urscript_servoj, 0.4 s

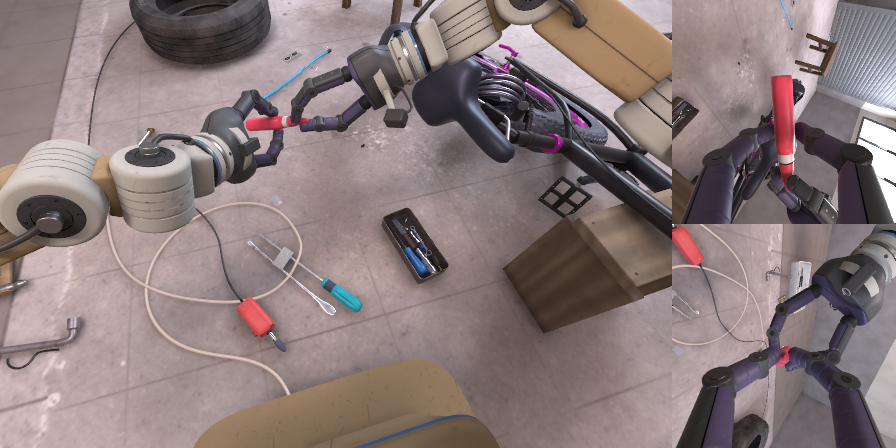R joints 95 33 -57 79 -62 19 46, 575 -73 525, 11 86 -50, -3 51 86, 5, tips 0 -11 145, 0 11 146. L joints 96 21 -85 104 -21 -48 -69, 603 -31 503, 72 -54 -43, 53 3 85, 14, tips 0 16 145, 0 -15 146. Torso joints 12. Camera 211 -19 850, 48 -14 -87, -27 -96 0
servoj([1.6506, 0.5807, -0.9927, 1.3872, -1.0836, 0.3272, 0.8014]) # right
rq_move(245) # right
set_thumb([0.000, -0.011, 0.145]) # right
set_index([0.000, 0.011, 0.146]) # right
servoj([1.6690, 0.3645, -1.4786, 1.8159, -0.3651, -0.8449, -1.2041]) # left
rq_move(227) # left
set_thumb([0.000, 0.016, 0.145]) # left
set_index([0.000, -0.015, 0.146]) # left
set_torso([0.012])

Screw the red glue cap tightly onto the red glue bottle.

servoj([1.6514, 0.5804, -0.9925, 1.3850, -1.0846, 0.3291, 0.8011]) # right
rq_move(215) # right
set_thumb([0.000, -0.019, 0.145]) # right
set_index([0.000, 0.019, 0.146]) # right
servoj([1.6688, 0.3650, -1.4794, 1.8168, -0.3630, -0.8450, -1.2055]) # left
rq_move(255) # left
set_thumb([0.000, 0.002, 0.139]) # left
set_index([0.000, 0.007, 0.136]) # left
